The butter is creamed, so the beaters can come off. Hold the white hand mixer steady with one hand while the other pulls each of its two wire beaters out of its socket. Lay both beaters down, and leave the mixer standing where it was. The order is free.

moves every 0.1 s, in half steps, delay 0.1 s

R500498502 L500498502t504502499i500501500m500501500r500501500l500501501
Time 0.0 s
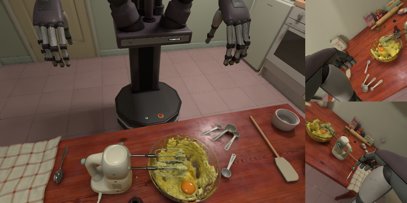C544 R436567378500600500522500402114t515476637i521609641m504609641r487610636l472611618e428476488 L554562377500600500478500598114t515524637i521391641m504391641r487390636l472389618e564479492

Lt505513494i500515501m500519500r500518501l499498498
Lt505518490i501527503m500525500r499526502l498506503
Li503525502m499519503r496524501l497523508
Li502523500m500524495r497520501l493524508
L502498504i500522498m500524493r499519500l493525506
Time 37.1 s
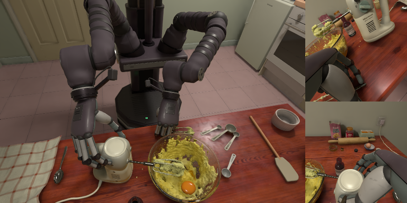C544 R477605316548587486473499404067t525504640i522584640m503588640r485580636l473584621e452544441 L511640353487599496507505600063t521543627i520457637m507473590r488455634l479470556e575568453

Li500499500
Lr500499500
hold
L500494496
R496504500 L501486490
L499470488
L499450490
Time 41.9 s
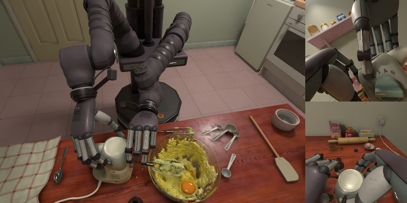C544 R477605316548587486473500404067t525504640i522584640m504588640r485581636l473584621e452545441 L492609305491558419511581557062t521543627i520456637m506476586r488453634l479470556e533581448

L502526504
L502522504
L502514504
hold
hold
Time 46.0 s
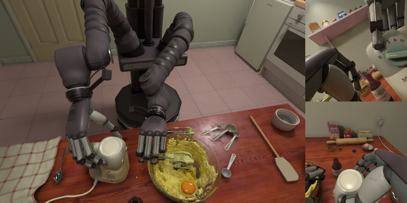C544 R474605316549586485473498404066t527503640i522584641m503586640r486580636l473584621e450545441 L499614305491558419511582557052t521543627i516475617m504476580r492477617l479470556e539580447

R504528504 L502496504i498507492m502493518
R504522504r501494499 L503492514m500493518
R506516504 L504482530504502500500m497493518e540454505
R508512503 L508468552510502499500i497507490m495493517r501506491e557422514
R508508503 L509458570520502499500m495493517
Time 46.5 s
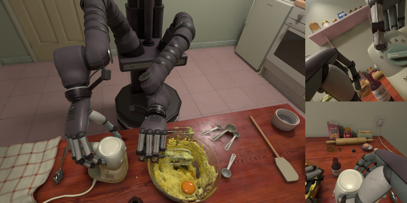C544 R473605316548586485473499404066t527504640i522584641m503586640r486580636l473584621e450544441 L499614307491558419511581557053t521543627i517475618m509476580r492477616l479470556e542577448

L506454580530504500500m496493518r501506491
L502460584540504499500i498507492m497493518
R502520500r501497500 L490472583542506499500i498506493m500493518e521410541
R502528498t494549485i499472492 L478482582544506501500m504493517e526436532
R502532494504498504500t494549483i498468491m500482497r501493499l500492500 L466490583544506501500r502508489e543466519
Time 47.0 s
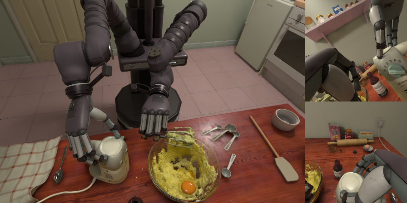C544 R474602316549586485473498404051t527514639i521577640m504583640r487580636l473584621e450544441 L500607322490572431513569571052t521543627i516476616m501475580r492476618l479470556e550557454

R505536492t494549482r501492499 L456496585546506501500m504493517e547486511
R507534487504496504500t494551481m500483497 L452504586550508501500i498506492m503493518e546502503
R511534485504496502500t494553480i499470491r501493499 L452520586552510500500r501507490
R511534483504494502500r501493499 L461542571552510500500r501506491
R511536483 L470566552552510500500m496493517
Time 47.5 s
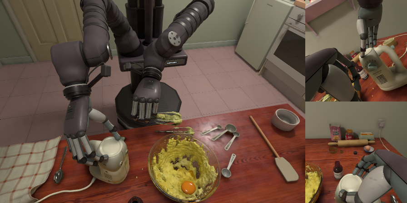C544 R475602314549586486475499403048t530513640i520573640m503578639r487576635l473576621e450547439 L492608339488590457515544588053t521543627i516475617m510475580r492477617l479470556e558553457

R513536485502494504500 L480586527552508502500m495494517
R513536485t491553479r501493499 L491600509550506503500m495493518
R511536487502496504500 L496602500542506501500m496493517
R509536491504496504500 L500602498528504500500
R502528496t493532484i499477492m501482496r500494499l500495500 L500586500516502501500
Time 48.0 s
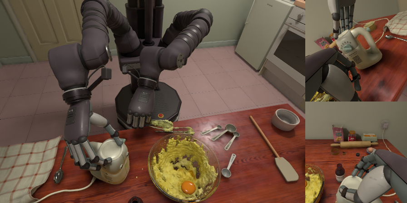C544 R477602310549586488479499402008t529541633i521557636m504570638r488571635l473576621e452553435 L488625347486599491520512597053t521543627i516476617m504475580r492476618l479470556e557568450

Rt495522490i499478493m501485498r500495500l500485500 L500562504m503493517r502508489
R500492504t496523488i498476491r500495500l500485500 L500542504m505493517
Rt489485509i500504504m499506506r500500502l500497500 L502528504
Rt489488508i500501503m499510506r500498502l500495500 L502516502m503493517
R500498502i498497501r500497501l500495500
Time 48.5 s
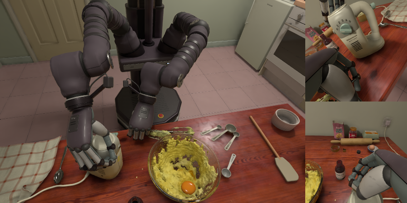C544 R477606309548587490480500402000t526549633i523555639m505553637r488564635l473562621e452555434 L488638347486599498521505598053t521543627i516476617m507474580r492476617l479470556e556576447

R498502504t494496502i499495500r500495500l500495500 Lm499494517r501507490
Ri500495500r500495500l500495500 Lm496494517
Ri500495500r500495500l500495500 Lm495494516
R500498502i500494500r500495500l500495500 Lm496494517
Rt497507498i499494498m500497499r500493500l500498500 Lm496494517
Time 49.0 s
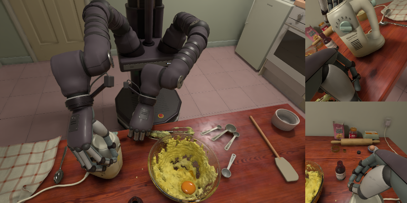C544 R477605309548587490479500402003t519539640i521551641m504561641r488557636l473555621e452555434 L488639347486599498520505598053t521543627i516476617m506474580r492477617l479470556e556576447

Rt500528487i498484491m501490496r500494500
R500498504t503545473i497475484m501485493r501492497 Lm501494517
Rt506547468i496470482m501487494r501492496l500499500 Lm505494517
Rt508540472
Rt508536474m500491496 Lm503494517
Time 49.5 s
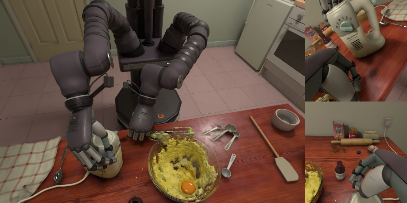C544 R477605309548587490480500402000t514551635i522551641m504553637r488549635l473552621e452555434 L488639347486599498520505598053t521543627i516477616m504474579r492476617l479470556e556576447

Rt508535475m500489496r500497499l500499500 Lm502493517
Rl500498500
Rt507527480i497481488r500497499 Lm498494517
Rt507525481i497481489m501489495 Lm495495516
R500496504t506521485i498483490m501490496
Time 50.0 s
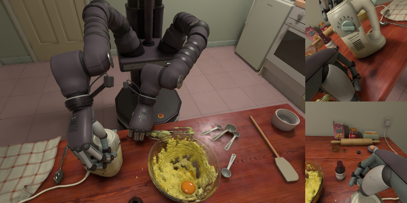C544 R477605309548587490480500402000t514560630i520539636m503553638r488546634l473550621e452555434 L488639347486599498520505598054t521543627i516476617m510473580r492477617l479470556e556576447

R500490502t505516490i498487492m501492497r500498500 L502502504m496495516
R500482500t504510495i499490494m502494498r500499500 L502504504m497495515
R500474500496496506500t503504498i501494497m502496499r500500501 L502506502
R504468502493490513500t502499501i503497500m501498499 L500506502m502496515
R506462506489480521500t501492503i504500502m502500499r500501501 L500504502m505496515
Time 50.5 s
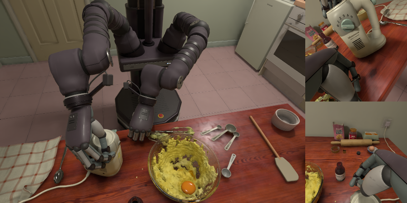C544 R477603309548587490480500402000t512559631i519540636m503553640r488545634l473550621e453556434 L488640347486599498520505598053t521543627i516477616m502473579r492476617l479470556e556577447

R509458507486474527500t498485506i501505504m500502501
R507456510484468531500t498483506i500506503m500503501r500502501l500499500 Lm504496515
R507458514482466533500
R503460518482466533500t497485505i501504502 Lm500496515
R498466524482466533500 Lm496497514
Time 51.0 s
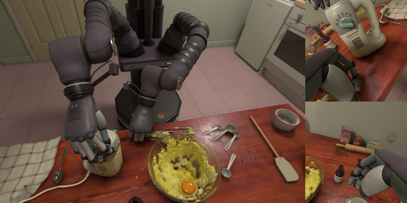C544 R477596310534593489498489401000t514555632i522542639m504552640r488547636l473549621e454554434 L488641347486599498520505598053t521543627i516476616m510473579r492477616l479470556e556577447

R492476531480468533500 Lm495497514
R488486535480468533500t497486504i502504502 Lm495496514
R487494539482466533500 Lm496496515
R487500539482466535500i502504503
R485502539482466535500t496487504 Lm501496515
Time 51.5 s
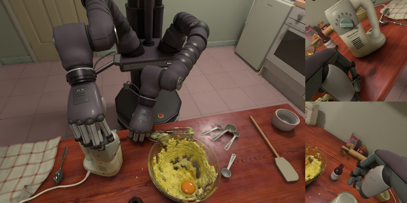C544 R475592314515597482524479405000t514553632i523542639m504552639r488547636l473549621e450544441 L488641347486599498520505598053t521543627i516477615m503473579r492477617l479470556e556577447

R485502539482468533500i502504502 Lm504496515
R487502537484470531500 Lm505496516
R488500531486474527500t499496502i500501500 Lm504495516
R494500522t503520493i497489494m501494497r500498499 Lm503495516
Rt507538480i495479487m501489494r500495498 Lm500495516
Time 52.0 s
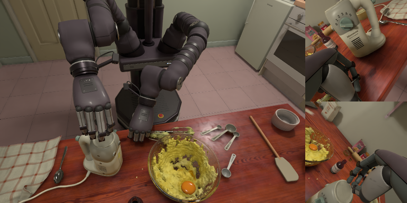C544 R471593321497596472549477416000t511540636i525546642m504556640r488547636l473549621e445536448 L488641347486599498520505598053t521543627i516477616m508473579r492477616l479470556e556577447

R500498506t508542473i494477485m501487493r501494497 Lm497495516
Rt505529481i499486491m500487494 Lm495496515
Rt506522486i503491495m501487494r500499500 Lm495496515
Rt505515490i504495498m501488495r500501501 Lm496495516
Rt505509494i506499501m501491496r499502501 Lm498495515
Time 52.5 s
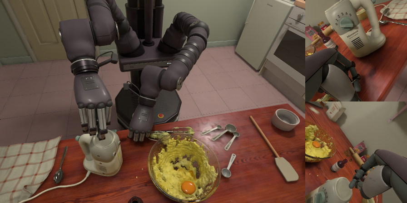C544 R470593322495595470553477418000t508553632i517535635m503559641r489541633l473549621e444535449 L488641347486599498520505598053t521543627i516477616m505473579r492477617l479470556e556577447

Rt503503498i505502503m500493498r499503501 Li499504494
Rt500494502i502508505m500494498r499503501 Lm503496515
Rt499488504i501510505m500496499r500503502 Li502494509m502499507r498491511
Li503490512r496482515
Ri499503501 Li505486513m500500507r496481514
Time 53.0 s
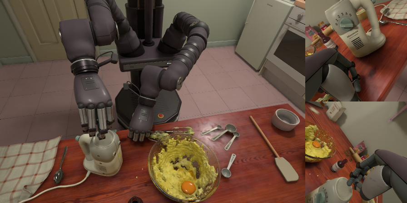C544 R470593322495595470553477418000t511548633i523541640m504557641r488545635l473549621e444535449 L488641347486599498520505598054t521543627i517475619m504472580r492476620l479470556e556577447

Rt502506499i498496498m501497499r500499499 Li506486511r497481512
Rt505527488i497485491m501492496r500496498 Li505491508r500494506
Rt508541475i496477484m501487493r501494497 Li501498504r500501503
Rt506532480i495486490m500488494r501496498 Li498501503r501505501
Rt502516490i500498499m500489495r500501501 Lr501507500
